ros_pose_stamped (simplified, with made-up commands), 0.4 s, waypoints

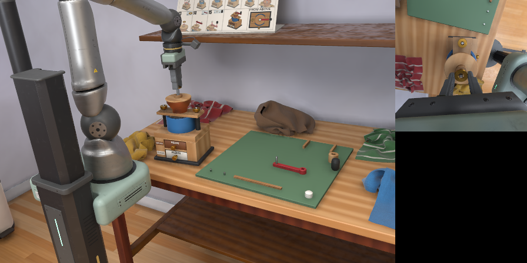R 385 -39 284, 0 0 -100, -97 -26 0, 29. Base. Camera -669 -827 649, 76 52 -39, 53 -84 -8
pose: {position: {x: 0.3853, y: -0.0386, z: 0.2845}, orientation: {x: -0.793, y: 0.609, z: -0.002, w: 0.002}}
gripper: {position: 0.0291}
base: {forward: 0.0000, left: 0.0000, turn_left: 0.000}

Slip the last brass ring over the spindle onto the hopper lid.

pose: {position: {x: 0.3856, y: -0.0386, z: 0.2742}, orientation: {x: -0.794, y: 0.609, z: -0.002, w: 0.002}}
gripper: {position: 0.0258}
